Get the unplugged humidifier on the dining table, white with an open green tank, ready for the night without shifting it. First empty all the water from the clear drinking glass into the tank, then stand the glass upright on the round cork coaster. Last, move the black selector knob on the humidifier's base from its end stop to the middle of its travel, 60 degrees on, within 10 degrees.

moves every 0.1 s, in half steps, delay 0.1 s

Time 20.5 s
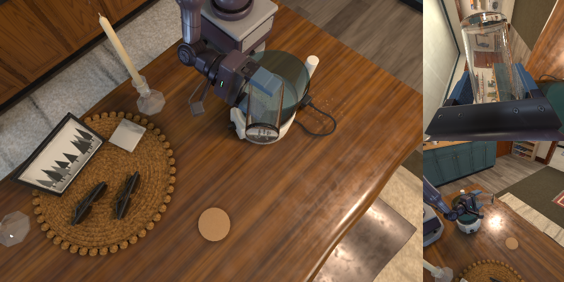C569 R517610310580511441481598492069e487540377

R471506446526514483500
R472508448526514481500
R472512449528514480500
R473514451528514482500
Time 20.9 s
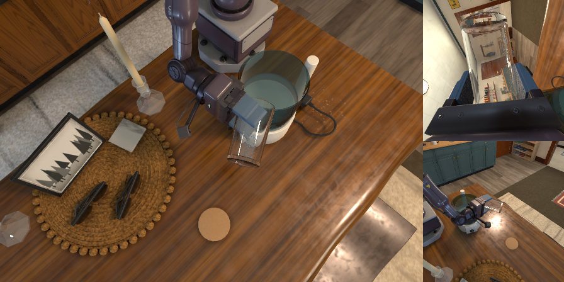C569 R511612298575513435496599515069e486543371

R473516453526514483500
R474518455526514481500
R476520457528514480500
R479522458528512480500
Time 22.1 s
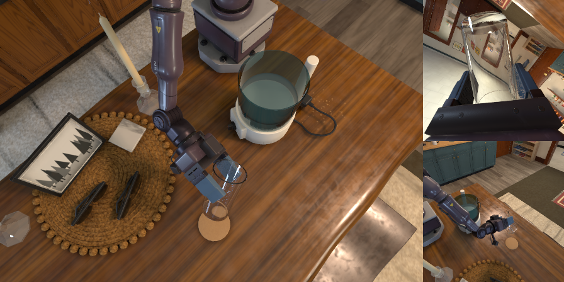C569 R496630271563528428547561564069e479560356

R485536469528514480500
R484536471528512480500
R484534471528512480500
R485534469528514480500
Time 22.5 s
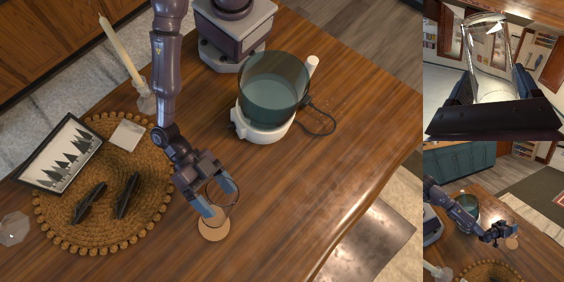C569 R493638265561533428561538570069e478567351

R485536469528514480500
R484536471526514481500
R485538473526512481500
R488552476523510484500
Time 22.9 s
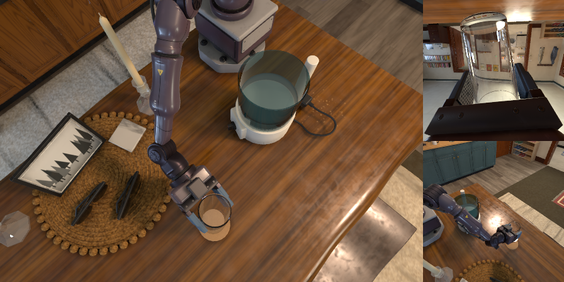C569 R490646258560539430572513568069e477576346

R491566482517508487500
R495560491509506494500
R497542497
R498526499
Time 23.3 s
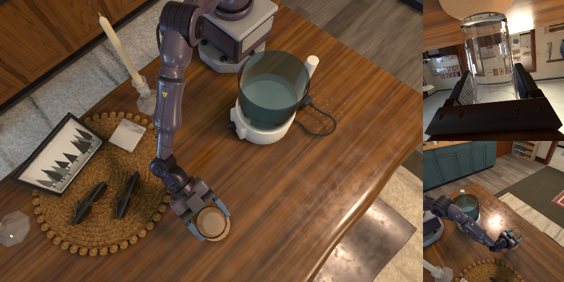C569 R488659255559542431576500566069e477588342

R498516501
R500508500500500500500
hold
hold
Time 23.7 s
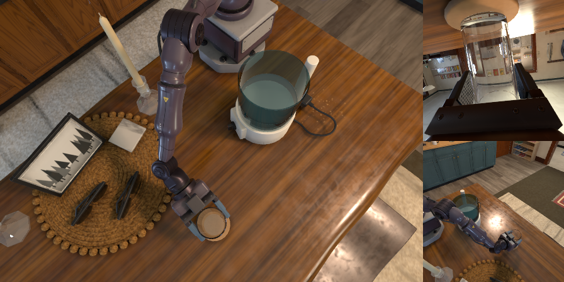C569 R488662254559542431576500565069e477592341

hold
R500500500500500500525
hold
hold
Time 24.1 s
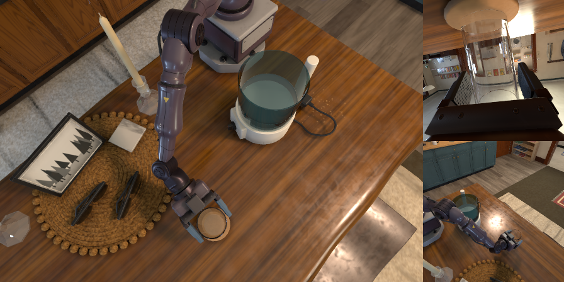C569 R488662254559542431576500565091e477592341

hold
R497500505
R490498511
R481492522
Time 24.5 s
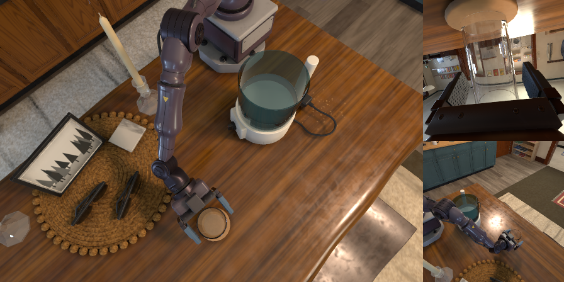C569 R488662255559542431576500565094e477592341

R472488534
R463484541
R460482544
R469486537
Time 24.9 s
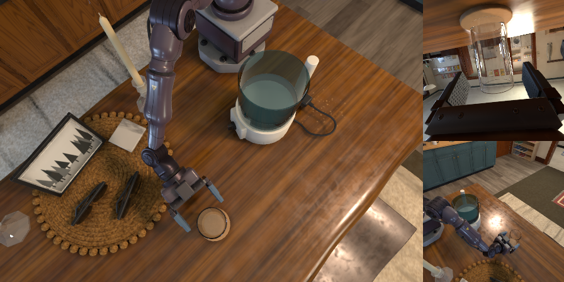C569 R481659263559542431576500565094e473586344

R479492524
R487496514
R495498505
hold
